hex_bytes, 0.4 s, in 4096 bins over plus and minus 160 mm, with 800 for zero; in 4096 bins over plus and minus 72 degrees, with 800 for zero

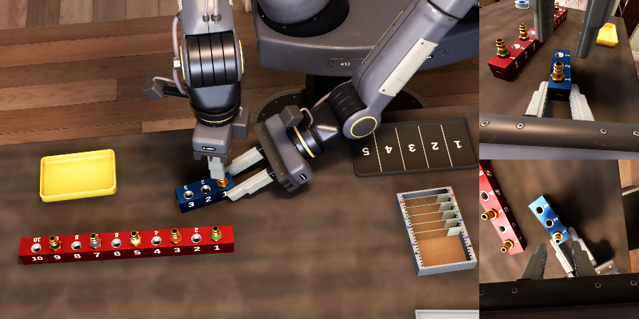R -61 981 687, 0 100 0, 17 0 99, 36. L -48 1056 694, -86 41 -31, -34 0 94, 30. Camera 1074, -3 82 57, 100 3 0

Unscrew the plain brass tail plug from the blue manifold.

8007E78E67FE7FF80EC5C800800800800800800FF6
